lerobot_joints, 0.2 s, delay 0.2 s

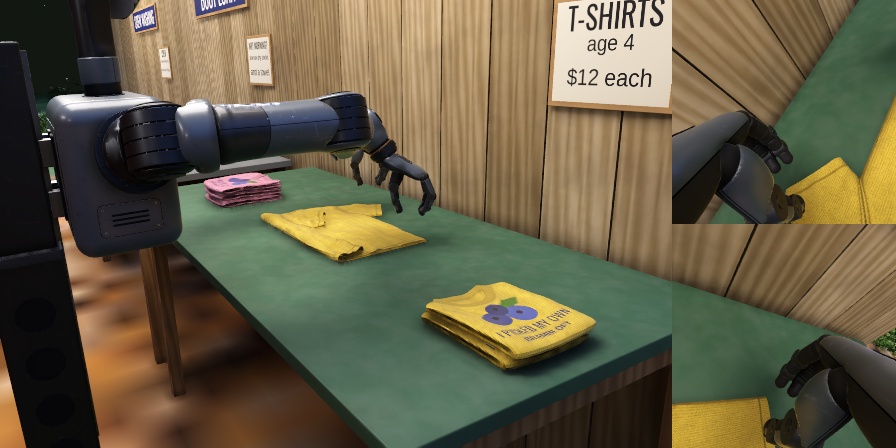R joints 89 27 -89 76 60 -85 107, 686 -6 85, -1 0 -100, 81 -58 -1, 36, tips 17 21 123, 26 73 124, 6 73 124, -15 73 121. L joints 56 47 -37 68 69 -64 -7, 747 276 93, 0 0 -100, -89 46 0, 36, tips 17 -21 123, 26 -73 125, 6 -73 125, -15 -73 121. Torso joints 566. Base. Camera -76 -1062 441, 45 85 -29, 88 -48 -4
{"right_j1.pos": 89.0, "right_j2.pos": 26.5, "right_j3.pos": -88.7, "right_j4.pos": 75.9, "right_j5.pos": 60.0, "right_j6.pos": -85.1, "right_j7.pos": 107.5, "right_grip.pos": 37, "right_thumb_x.pos": 16.5, "right_thumb_y.pos": 20.8, "right_thumb_z.pos": 123.4, "right_index_x.pos": 25.9, "right_index_y.pos": 73.0, "right_index_z.pos": 124.5, "right_middle_x.pos": 5.6, "right_middle_y.pos": 73.2, "right_middle_z.pos": 124.5, "right_ring_x.pos": -14.9, "right_ring_y.pos": 73.4, "right_ring_z.pos": 120.9, "left_j1.pos": 56.3, "left_j2.pos": 47.4, "left_j3.pos": -36.6, "left_j4.pos": 68.2, "left_j5.pos": 69.2, "left_j6.pos": -64.1, "left_j7.pos": -6.5, "left_grip.pos": 37, "left_thumb_x.pos": 16.8, "left_thumb_y.pos": -20.6, "left_thumb_z.pos": 123.5, "left_index_x.pos": 25.9, "left_index_y.pos": -73.2, "left_index_z.pos": 124.7, "left_middle_x.pos": 5.6, "left_middle_y.pos": -72.9, "left_middle_z.pos": 124.6, "left_ring_x.pos": -14.9, "left_ring_y.pos": -73.3, "left_ring_z.pos": 121.0, "t1.pos": 566.2, "forward.pos": 0.0, "left.pos": 0.0, "turn_left.pos": 0.0}

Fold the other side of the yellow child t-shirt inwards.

{"right_j1.pos": 85.7, "right_j2.pos": 24.0, "right_j3.pos": -91.7, "right_j4.pos": 73.4, "right_j5.pos": 57.3, "right_j6.pos": -81.4, "right_j7.pos": 109.7, "right_grip.pos": 38, "right_thumb_x.pos": 16.6, "right_thumb_y.pos": 20.6, "right_thumb_z.pos": 123.4, "right_index_x.pos": 26.3, "right_index_y.pos": 73.3, "right_index_z.pos": 124.5, "right_middle_x.pos": 5.6, "right_middle_y.pos": 73.2, "right_middle_z.pos": 124.4, "right_ring_x.pos": -15.3, "right_ring_y.pos": 73.4, "right_ring_z.pos": 120.9, "left_j1.pos": 53.2, "left_j2.pos": 44.9, "left_j3.pos": -37.7, "left_j4.pos": 65.6, "left_j5.pos": 67.6, "left_j6.pos": -59.3, "left_j7.pos": -8.3, "left_grip.pos": 37, "left_thumb_x.pos": 16.9, "left_thumb_y.pos": -20.4, "left_thumb_z.pos": 123.5, "left_index_x.pos": 26.4, "left_index_y.pos": -73.3, "left_index_z.pos": 124.7, "left_middle_x.pos": 5.6, "left_middle_y.pos": -73.2, "left_middle_z.pos": 124.6, "left_ring_x.pos": -15.4, "left_ring_y.pos": -73.3, "left_ring_z.pos": 121.0, "t1.pos": 565.9, "forward.pos": 0.0, "left.pos": 0.0, "turn_left.pos": 0.0}
